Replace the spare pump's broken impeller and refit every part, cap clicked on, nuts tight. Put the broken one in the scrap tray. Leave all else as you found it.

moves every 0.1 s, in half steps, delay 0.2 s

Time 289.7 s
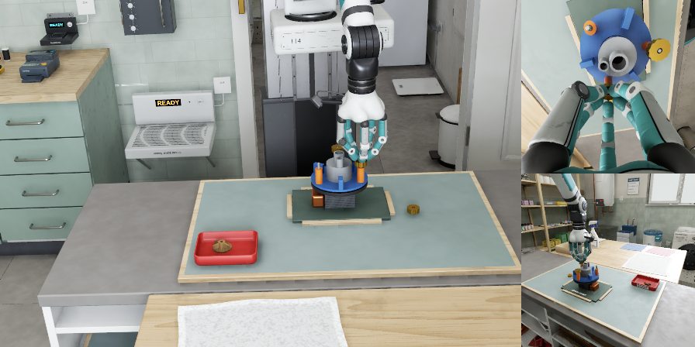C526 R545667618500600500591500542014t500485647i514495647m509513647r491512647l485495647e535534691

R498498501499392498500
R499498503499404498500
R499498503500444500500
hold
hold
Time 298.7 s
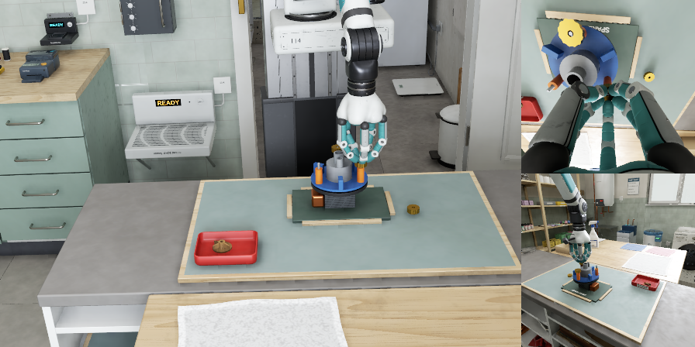C526 R545669617500600499553499415012t500485647i515494647m509512647r492511646l487495646e535535691

R498512505502610499500l494499503
R498512505502610499500
R498512505500610500500i497502498r496504503
R498512505499610498500
R498512505499610498500i497501498l494498503
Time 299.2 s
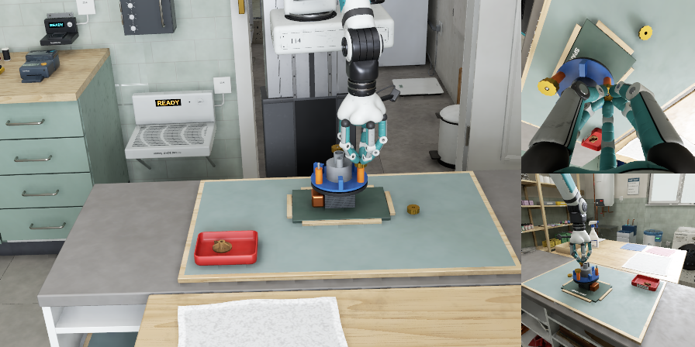C526 R545669617500600500457500410013t500485647i515496647m509512647r491511646l486496646e536536690

R498512505501610497500
R498512505501610497500i501498501r496504503
R498512505500610500500r496504502
R499512504500610500500r496505502
R499512504499610498500i501499501l495497503
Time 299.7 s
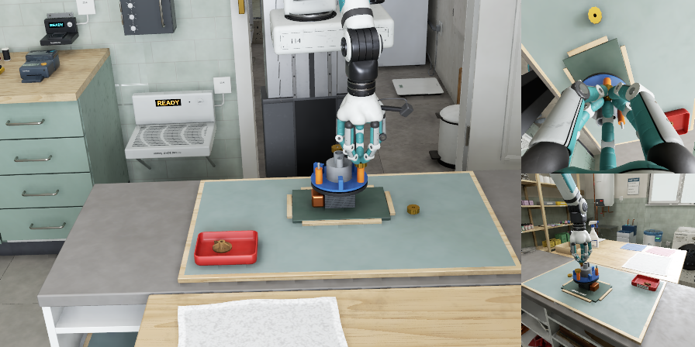C526 R545669617500600500403500477013t500485647i512497645m508512647r491512647l485496647e535536690

R498512505499610498500
R498512505500610500500i501500500
R499510504500608500500r497503503l495495503
R499506504500582500500
R499496504500540500500
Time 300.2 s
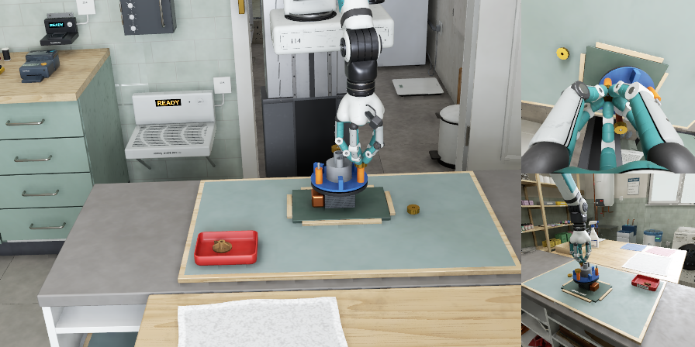C526 R545669617500600500435500576014t500485647i514495647m509512647r491513646l485497646e535536690

R499494504l495495503
Rr499501501l499498501
Rr502498498l503502498
Rr503497498l504503498
R498496501
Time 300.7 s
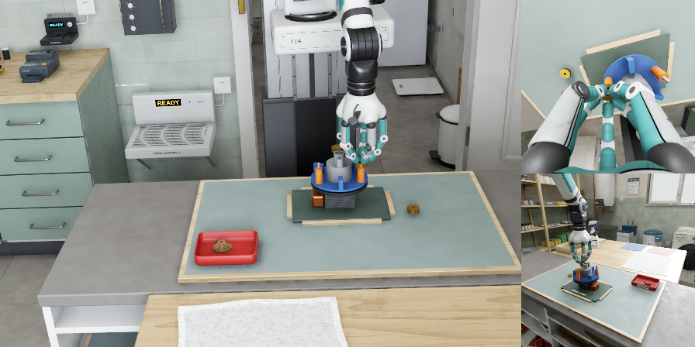C526 R545668618500600500466500594016t500485647i514496646m509512647r488515649l481492649e535535691

R498486501500492500500t500496500i503499500m502503500r499502499l499500499
R501470502500482500500t500493500i507498500m504506500r496505499l494499499
R515456499500460500500t500490500i510497500m506509500r494508500l491497500
R534448494500434500500m505507500
R558454490500412500500l495498500
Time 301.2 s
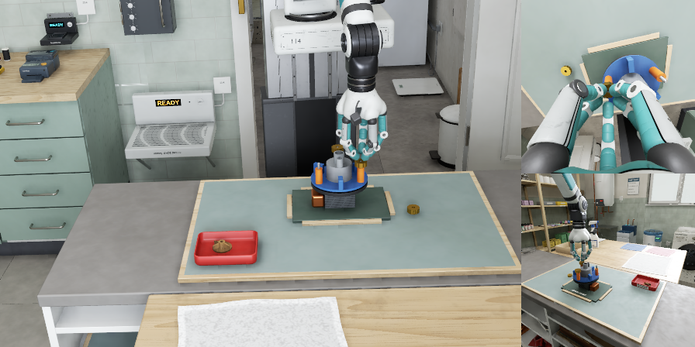C526 R545665618500600500461500592019t500482647i517495646m510514646r490514646l483494646e535533692

R580472487500400500500
R586502485500396500500t500499500
R578534487500396500500
R560562490499396498500
R542580492499394498500
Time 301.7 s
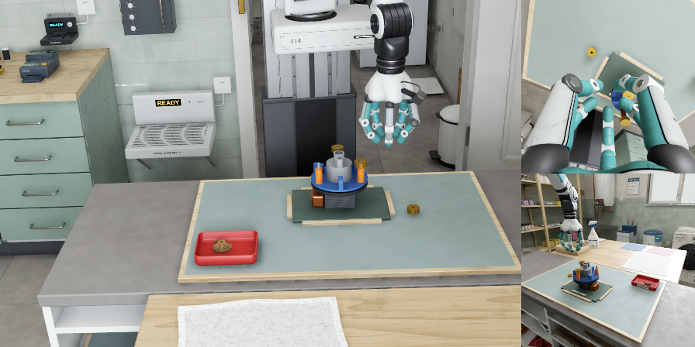C526 R562657615499600500407499537035t500474647i524492646m515521646r485521647l476492646e542533694

R527590497499394498500
R516594498499392498500
R511590500499398498500
R505582502500410500500
R501562502500430500500
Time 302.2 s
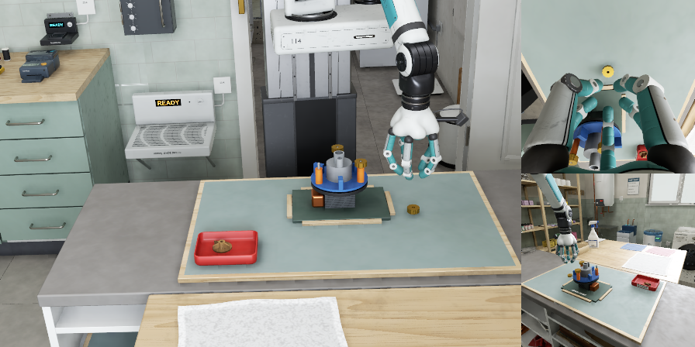C526 R573679612500600500418500443036t500474647i525492646m515521646r485521647l475492646e550547684

R499544503499450498500
R496524501497470499500
hold
hold
R499498503500500500500
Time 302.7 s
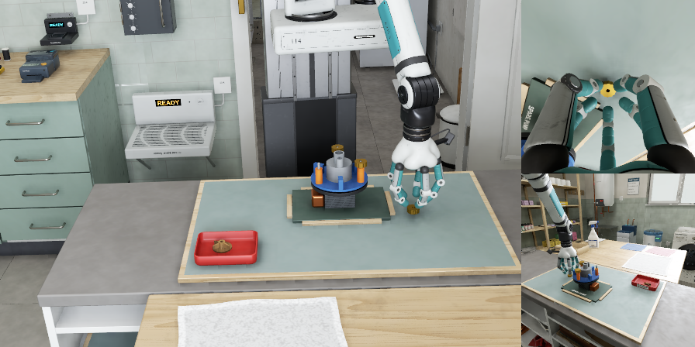C526 R574694612500600500462500407036t500474647i525492646m515521646r485521647l475492646e552557679

hold
R499508503
R499522503
R499528503
R498522501
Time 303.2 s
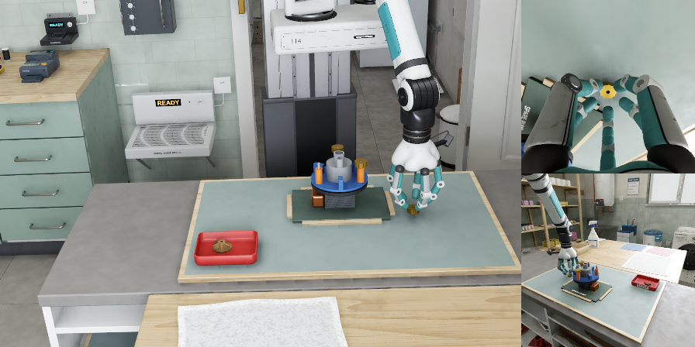C526 R574696612500600500463500407036t500474647i525492646m515521646r485521647l475492646e552558678

R498512501
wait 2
R497498503t500501500r501499500
Rt500504500i497501500m498497500r503497500l503501500
Rt500505500i496501500m497496500r503496500l504502500
Rt500505500i496501500r503495500
